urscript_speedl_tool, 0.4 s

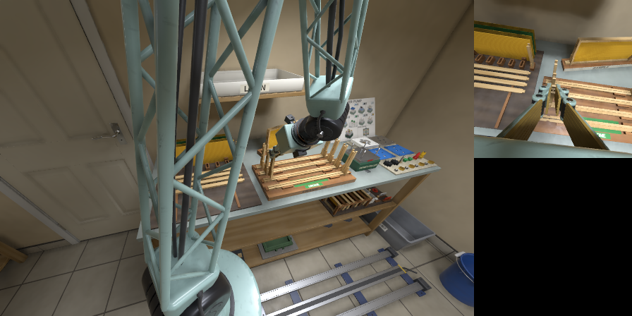R 173 423 592, -16 77 62, 97 0 26, 9. Base. Head -106 37. Camera 629, 0 60 80, 100 0 0

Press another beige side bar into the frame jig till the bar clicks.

speedl(in_tool([-0.034, -0.002, 0.035, 0.00, 0.00, 0.00]), a=5)
rq_move(255)
set_base([0.000, 0.000, 0.000])
set_head([0.00, 0.00])
